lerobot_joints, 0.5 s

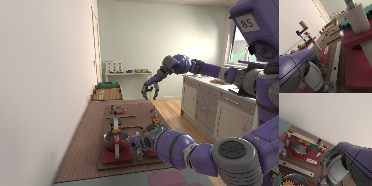R joints 118 58 -89 109 68 -74 55, 534 -219 274, 0 0 -100, 100 -1 0, 29, tips 15 25 124, 24 69 126, 7 69 125, -10 40 66. L joints 83 25 -86 74 74 -25 -5, 589 -30 41, 16 -21 -97, -58 77 -26, 14, tips 15 -27 124, 15 -67 125, 6 -44 74, -9 -40 66. Torso joints 488. Base. Camera 519 630 542, 9 -96 -28, -100 -9 0
{"right_j1.pos": 117.8, "right_j2.pos": 58.0, "right_j3.pos": -88.9, "right_j4.pos": 109.5, "right_j5.pos": 68.2, "right_j6.pos": -74.1, "right_j7.pos": 54.8, "right_grip.pos": 30, "right_thumb_x.pos": 14.8, "right_thumb_y.pos": 25.1, "right_thumb_z.pos": 124.3, "right_index_x.pos": 23.9, "right_index_y.pos": 68.7, "right_index_z.pos": 125.7, "right_middle_x.pos": 6.7, "right_middle_y.pos": 68.9, "right_middle_z.pos": 125.2, "right_ring_x.pos": -9.9, "right_ring_y.pos": 40.2, "right_ring_z.pos": 66.1, "left_j1.pos": 83.2, "left_j2.pos": 24.9, "left_j3.pos": -86.1, "left_j4.pos": 74.0, "left_j5.pos": 73.6, "left_j6.pos": -25.4, "left_j7.pos": -5.0, "left_grip.pos": 14, "left_thumb_x.pos": 15.3, "left_thumb_y.pos": -26.7, "left_thumb_z.pos": 124.2, "left_index_x.pos": 15.2, "left_index_y.pos": -67.0, "left_index_z.pos": 125.3, "left_middle_x.pos": 6.2, "left_middle_y.pos": -43.9, "left_middle_z.pos": 74.3, "left_ring_x.pos": -9.5, "left_ring_y.pos": -40.1, "left_ring_z.pos": 66.3, "t1.pos": 487.7, "forward.pos": 0.0, "left.pos": 0.0, "turn_left.pos": 0.0}

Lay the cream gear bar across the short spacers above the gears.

{"right_j1.pos": 117.9, "right_j2.pos": 57.9, "right_j3.pos": -88.9, "right_j4.pos": 109.4, "right_j5.pos": 68.2, "right_j6.pos": -74.2, "right_j7.pos": 54.8, "right_grip.pos": 30, "right_thumb_x.pos": 14.9, "right_thumb_y.pos": 25.0, "right_thumb_z.pos": 124.3, "right_index_x.pos": 23.9, "right_index_y.pos": 68.7, "right_index_z.pos": 125.7, "right_middle_x.pos": 6.7, "right_middle_y.pos": 68.9, "right_middle_z.pos": 125.2, "right_ring_x.pos": -9.9, "right_ring_y.pos": 40.3, "right_ring_z.pos": 65.6, "left_j1.pos": 82.3, "left_j2.pos": 26.1, "left_j3.pos": -85.9, "left_j4.pos": 73.7, "left_j5.pos": 76.4, "left_j6.pos": -24.9, "left_j7.pos": -8.4, "left_grip.pos": 16, "left_thumb_x.pos": 14.5, "left_thumb_y.pos": -24.9, "left_thumb_z.pos": 124.8, "left_index_x.pos": 14.9, "left_index_y.pos": -67.4, "left_index_z.pos": 125.3, "left_middle_x.pos": 6.2, "left_middle_y.pos": -43.8, "left_middle_z.pos": 74.3, "left_ring_x.pos": -9.5, "left_ring_y.pos": -40.1, "left_ring_z.pos": 66.4, "t1.pos": 487.6, "forward.pos": 0.0, "left.pos": 0.0, "turn_left.pos": 0.0}
